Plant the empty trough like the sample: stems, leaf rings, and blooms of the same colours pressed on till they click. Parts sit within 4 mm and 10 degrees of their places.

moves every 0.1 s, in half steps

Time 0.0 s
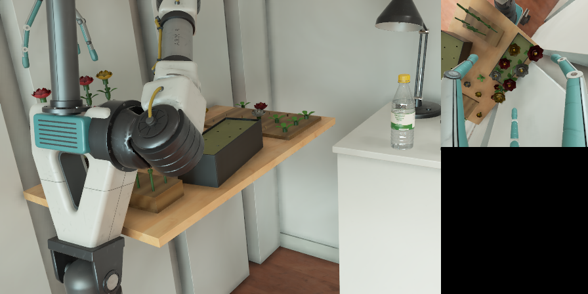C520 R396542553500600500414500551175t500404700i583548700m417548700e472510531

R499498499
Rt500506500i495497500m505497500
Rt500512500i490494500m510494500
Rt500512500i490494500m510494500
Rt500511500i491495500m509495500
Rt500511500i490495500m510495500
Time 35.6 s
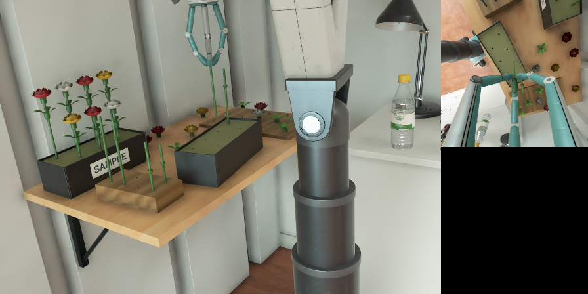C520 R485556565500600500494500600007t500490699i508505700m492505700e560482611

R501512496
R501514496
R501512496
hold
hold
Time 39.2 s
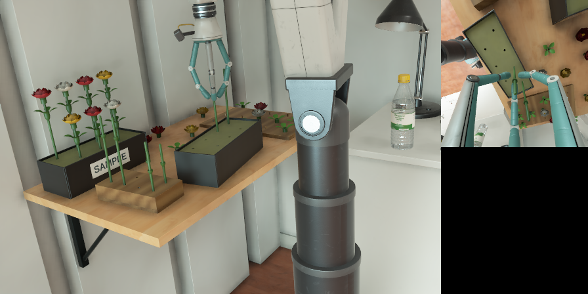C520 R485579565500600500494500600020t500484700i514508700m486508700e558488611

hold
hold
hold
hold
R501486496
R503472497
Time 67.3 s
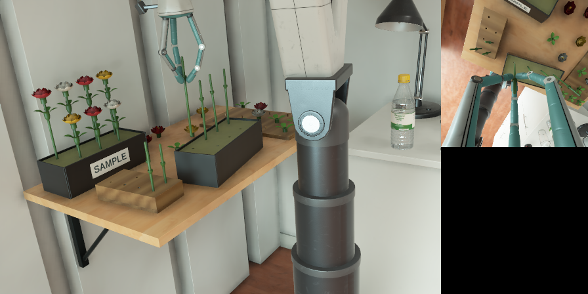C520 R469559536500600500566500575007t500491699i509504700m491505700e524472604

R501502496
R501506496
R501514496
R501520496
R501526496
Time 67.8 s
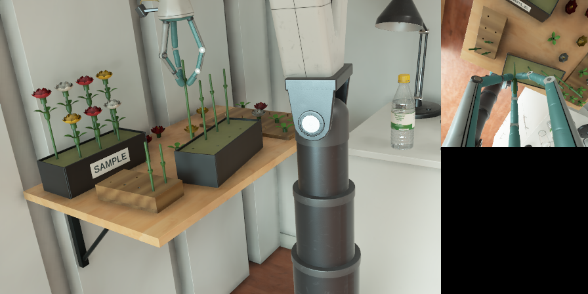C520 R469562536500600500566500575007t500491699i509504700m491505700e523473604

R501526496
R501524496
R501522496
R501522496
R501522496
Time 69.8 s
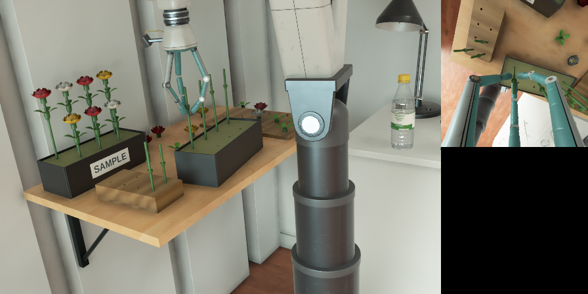C520 R469578536500600500566500575015t500486699i512507700m488507699e520481604

hold
hold
hold
hold
R501486496
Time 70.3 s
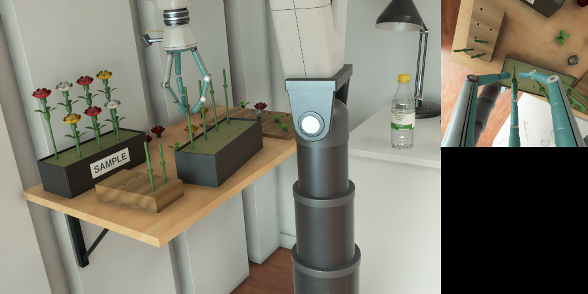C520 R469578536500600500566500575019t500484699i514508700m486508700e520481604

R501470496
R501442496
R501420496
R500406497
R496410493500498500500e518458498
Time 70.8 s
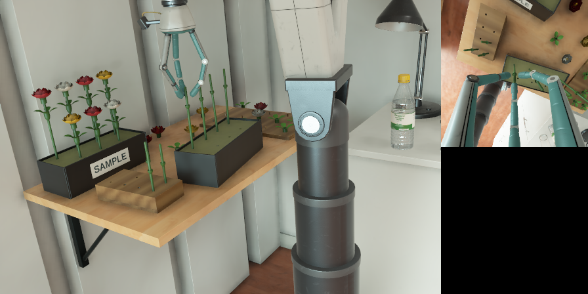C520 R469566536499600500566500575019t500484699i514508700m486508700e522477604

R477430478500492500500
R454458459500484500500
R427488435500476500500
R405516420500468500500
R399546412500464500500
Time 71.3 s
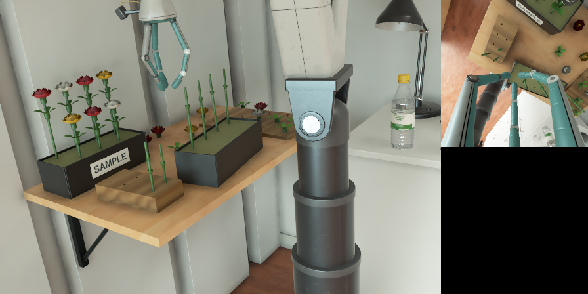C520 R458561527500600500555500583019t500484699i514508700m486508700e511472598

R404572416500462500500e387538436
R422594431500464500500e407550444
R444604449499466501500e431556456
R467592468499474501500
R483570483499480501500
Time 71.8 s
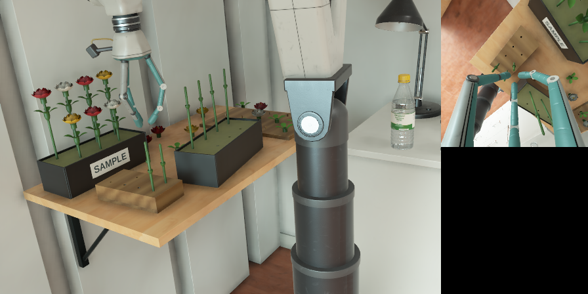C520 R444578516501600500535500594019t500484699i514508700m486508700e492481587

R494542492
hold
hold
hold
hold
R503506497
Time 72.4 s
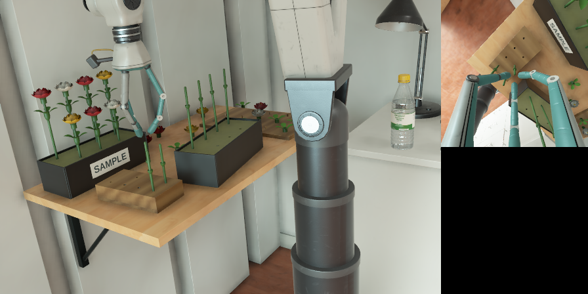C520 R444583516500600500532500595019t500484699i514508700m486508700e491484586

R501518499501500501500
R501540499
R501560499
R501576496
R500582497
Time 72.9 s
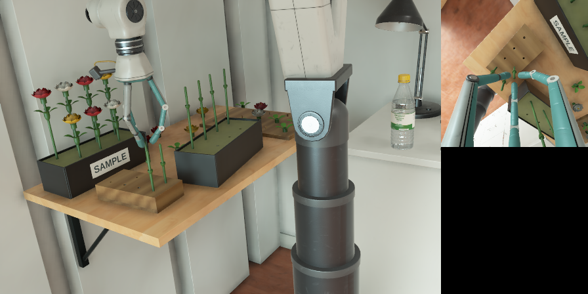C520 R444591516500600500532500595019t500484699i514508700m486508700e490488585

R500576497
R501562499
R501546499
R503534497
hold
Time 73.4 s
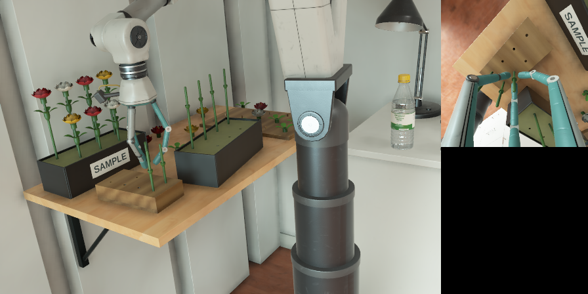C520 R444603516500600500532500595019t500484699i514508700m486508700e488495584

R501510496
hold
Rt500502500i498498500m503498500
Rt500504500i496497500m505497500
Rt500504500i496497500
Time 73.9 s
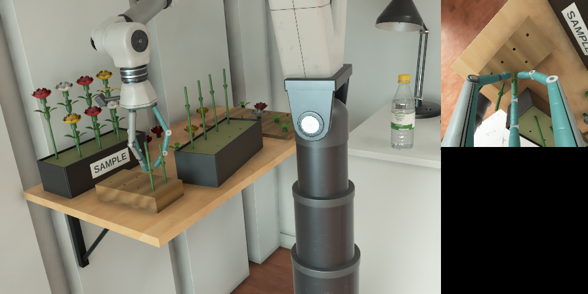C520 R444604516500600500532500595015t500486699i512507700m489506700e488496584

Rt500504500i496498500
Rt500501500i498499499m502499499
Rt500501500i499500500m501500500
Ri498499500m502499500
Rt500501500m502499500
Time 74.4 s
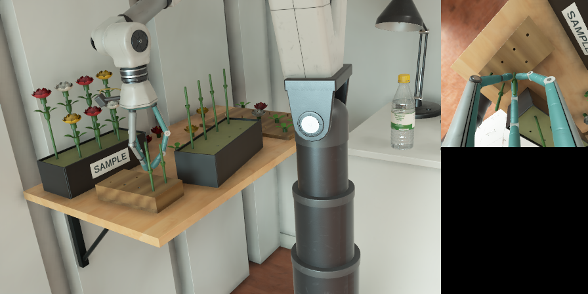C520 R444604516500600500532500595006t500489699i508505699m492504700e488496584

hold
Rt500501500i501501500m499501500
hold
hold
hold
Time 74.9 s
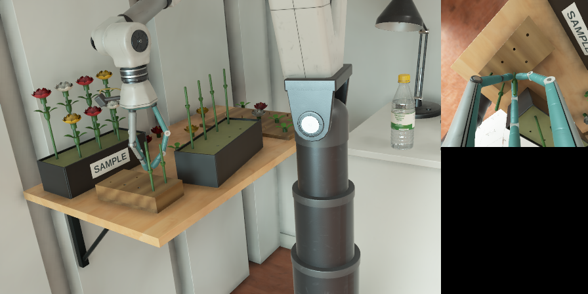C520 R444604516500600500532500595007t500490699i508505699m492505700e488496584

hold
hold
R501488499
R501476499
R500450497e509468511
R500428497
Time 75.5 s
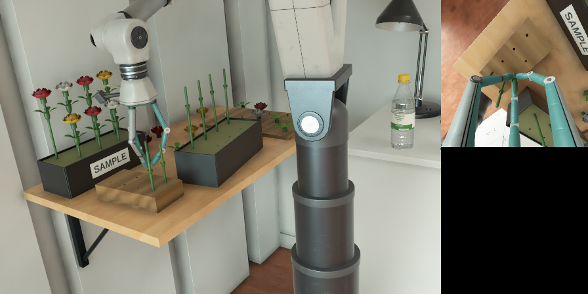C520 R444602516500600500532500595007t500490699i508505699m492505700e488495584

R500396497
R503374497500498500500
R507356501500494500500
R514348508500492500500e540418525
R526346519500490500500e553420531
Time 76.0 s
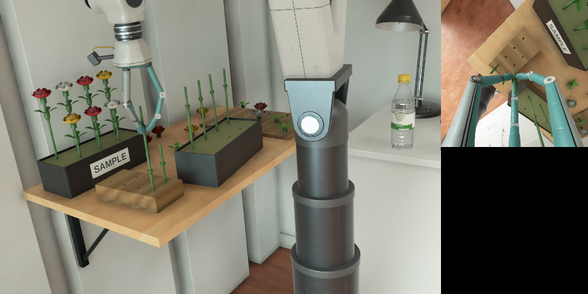C520 R444578516499600500530500595007t500490699i508505700m492505700e492482587

R536348529500488500500e566420535
R550356540500486500500
R562364551501486499500
R576376562501486499500
R586388572501486499500
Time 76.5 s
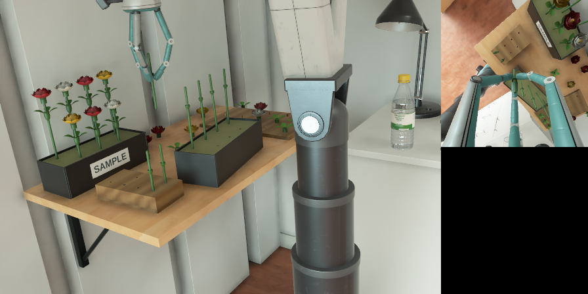C520 R454551525499600500522500598007t500490699i508505700m492505700e508468595

R595406580500486497500
R602422587499488499500e647498558
R609444594501488499500e660510556
R614464595501488499500
R615492597501486499500
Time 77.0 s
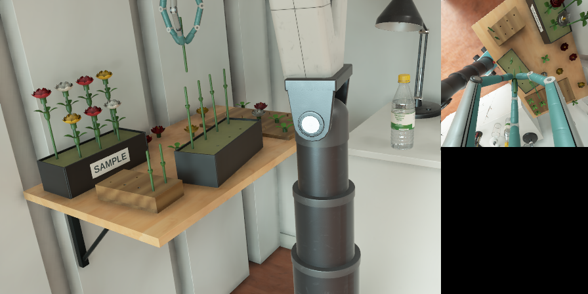C520 R473537542499600499513501599007t500490699i508505700m492505700e536467606

R614518595501486499500
R607550591501486499500
R598578583501488499500
R583602566501488499500
R566618552501488499500
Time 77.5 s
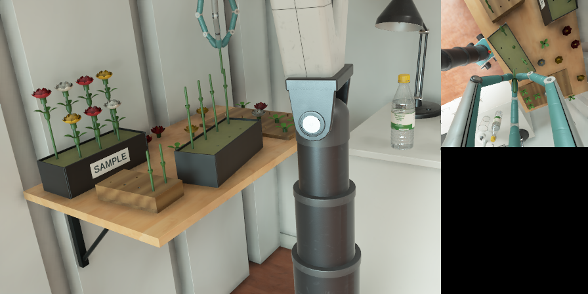C520 R494546560499600499504501600007t500490699i508505700m492505700e567482610

R546620536501488499500
R533612523501490499500
R519594512501490499500
R511578505
R507560501500494500500
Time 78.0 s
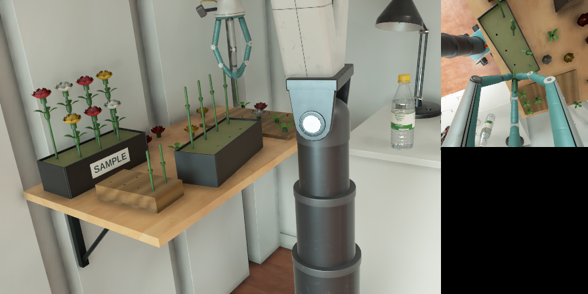C520 R500567566500600499497501600007t500490699i508505700m492505700e577490609

R504548498
R503536500e514504494
R501526499501498501500
R500520497
R501518496
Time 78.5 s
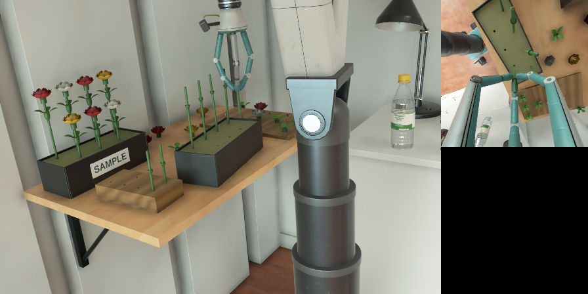C520 R501575566500600500495500600007t500490699i508505700m492505700e577491609

R501516496
R500514497
R500512497
R500512497
hold
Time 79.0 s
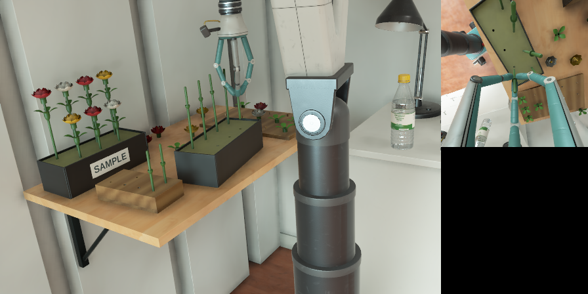C520 R501578566499600500495500600007t500490699i508505700m492505700e577491609

hold
hold
R501498496
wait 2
R500502497
R498506496
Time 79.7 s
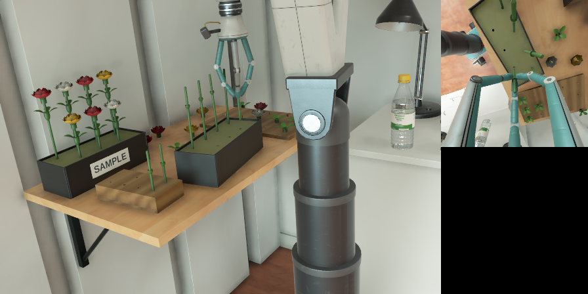C520 R501579566499600500495500600007t500490699i508505700m492505700e577492609

R498514496
R498518496
R500522494
R500522494
R500520494
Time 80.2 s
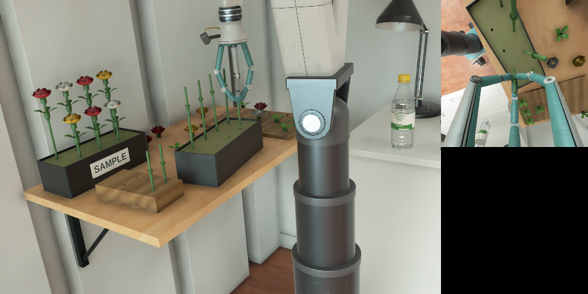C520 R500583566499600500495500600007t500490699i508505700m492505700e575492609

R500520497
R500522497
R500526497
R501532496
R503540497
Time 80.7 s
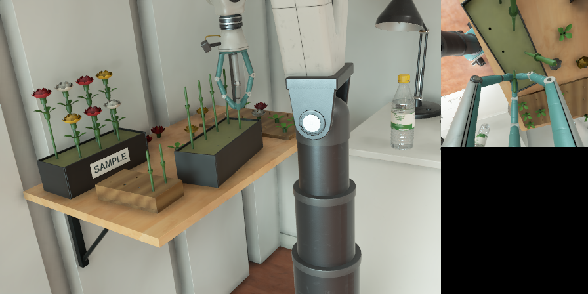C520 R500588566499600500495500600007t500490699i508505700m492505700e574493610

R503542497
R501538496
R501530496
R501520496500500500500
hold
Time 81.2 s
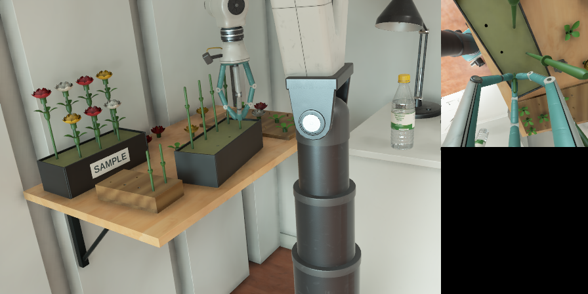C520 R500595566500600500495500600007t500490699i508505700m492505700e572495610

hold
R500500497
hold
hold
Rt500494500i505503500m495503500
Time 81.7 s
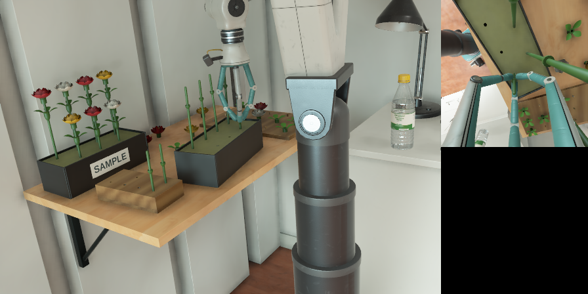C520 R500596566500600500495500600007t500490699i508505700m492505700e572495610

Ri506503500m494503500
Rt500495500
hold
hold
hold
R500492497
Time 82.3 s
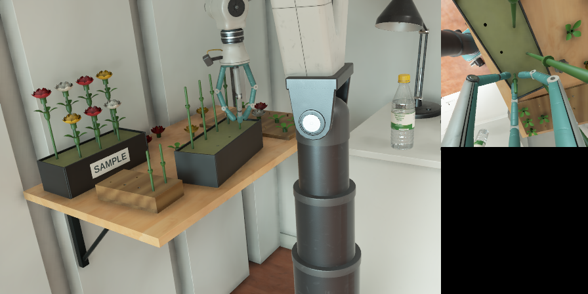C520 R500596566500600500495500600020t500484699i514508700m486508700e572495610

R500480497
R500456497
R501428496
R501398496
R500372494
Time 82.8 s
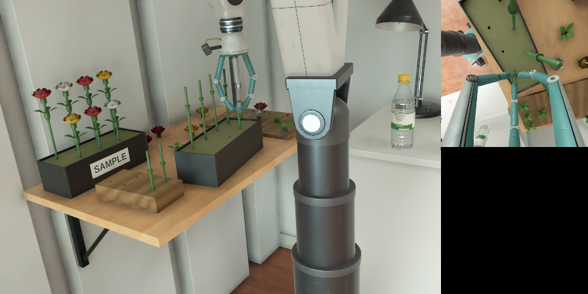C520 R500587566499600500495500600020t500484699i514508700m486508700e574494610

R495356487
R485350478
R471356458e455450504
R453370439e417436506
R435394418
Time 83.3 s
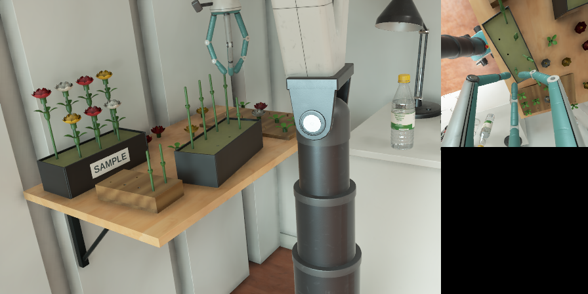C520 R496560561499600500495500600020t500484699i514508700m486508700e570486610

R420422398
R410454386
R406482379e327450475
R404508377e328462462
R406528379e334480454
